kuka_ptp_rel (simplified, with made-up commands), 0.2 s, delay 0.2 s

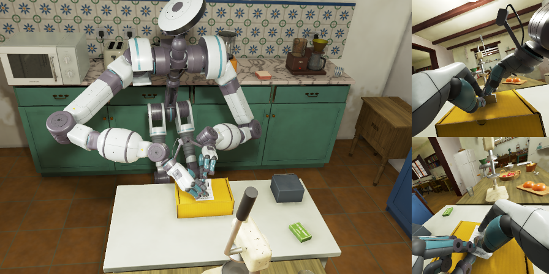R joints 83 51 -76 117 32 -38 100, 696 -15 98, 4 72 -69, 100 -7 -1, 4, tips 24 41 153, 24 77 155, 9 54 92. L joints 37 29 -43 130 -30 -55 74, 643 0 113, 66 -34 -68, -74 -13 -65, 0, tips 21 -46 153, 25 -64 154, 9 -56 78. Torso joints 434. Base. Camera 1706 -340 1034, -81 26 -53, 28 96 4

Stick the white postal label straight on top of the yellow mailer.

R: PTP_REL {A1 -0.06, A2 0.04, A3 0.01, A4 0.01, A5 -0.06, A6 0.05, A7 0.00}
R: GRIP(4.4)
R: SET_thumb({thumb_x -0.1, thumb_y 1.3, thumb_z -0.3})
R: SET_index({index_x 0.6, index_y -1.8, index_z -0.2})
L: GRIP(2.0)
L: SET_thumb({thumb_x 0.0, thumb_y 6.8, thumb_z 0.4})
L: SET_index({index_x -0.9, index_y -11.8, index_z 0.0})
L: SET_middle({middle_x 0.0, middle_y 0.4, middle_z 3.7})
